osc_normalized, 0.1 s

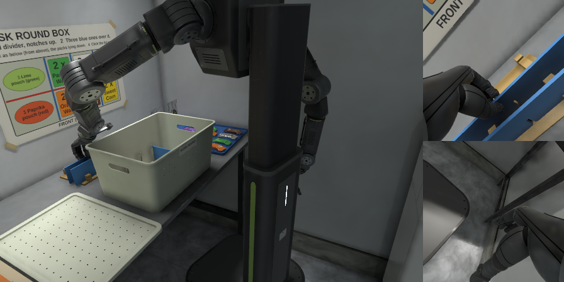R -40 -269 572, -21 0 -98, 98 0 -21, 81, tips 13 -10 103, 18 89 104, 3 90 105, -11 90 102, -24 88 86. L 543 354 795, 0 0 -100, -98 -21 0, 1, tips 13 -32 105, 18 -45 106, 4 -45 105, -10 -42 103, -23 -41 92. Base. Camera -558 743 1317, 64 -65 -41, -72 -69 -3

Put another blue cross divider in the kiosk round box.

[0.000, 0.000, 0.000, 0.000, 0.000, 0.000, -1.00, 0.000, 0.000, 0.000, 0.000, 0.000, 0.000, 0.000, 0.000, 0.000, 0.000, 0.000, 0.000, 0.000, 0.000, 0.000, 0.002, -0.002, 0.066, 0.000, 0.000, 0.000, 1.00, 0.000, 0.000, 0.000, 0.000, 0.000, 0.000, 0.000, 0.000, 0.000, 0.000, 0.000, 0.000, 0.000, 0.000, 0.000, 0.000, 0.000, 0.000]
